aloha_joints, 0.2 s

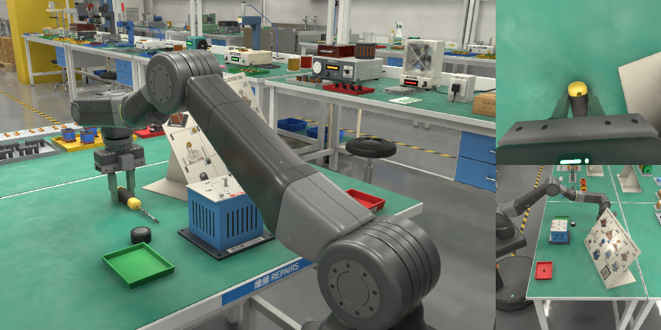R joints 29 69 29 0 81 6, 669 -418 16, 0 0 -100, -58 -82 0, 32. Torso joints 347. Base. Camera 86 553 469, 25 -91 -32, -96 -26 1
[0.514, 1.211, 0.514, 0.000, 1.413, 0.099, 0.29, 0.347, 0.000, 0.000, 0.000]

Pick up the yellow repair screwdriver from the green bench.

[0.514, 1.209, 0.511, 0.000, 1.419, 0.099, 0.20, 0.347, 0.000, 0.000, 0.000]
